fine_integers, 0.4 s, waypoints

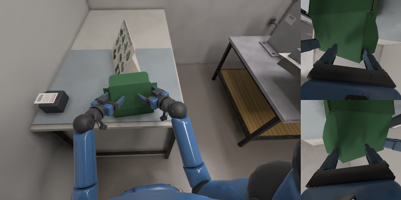R 572 -52 189, 79 46 -39, -49 87 3, 80. L 564 116 189, 82 -41 -39, 44 90 -3, 80. Base. Camera 103 -9 763, 59 -7 -80, -12 -99 0
57172,-5179,18940,-4885,19332,3621,8048,56366,11576,18878,4289,19412,-3205,7960,0,0,0

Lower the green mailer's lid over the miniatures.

57153,-4504,18888,-4898,19332,3632,8047,56341,10809,18851,4314,19384,-3209,7951,13,34,-1
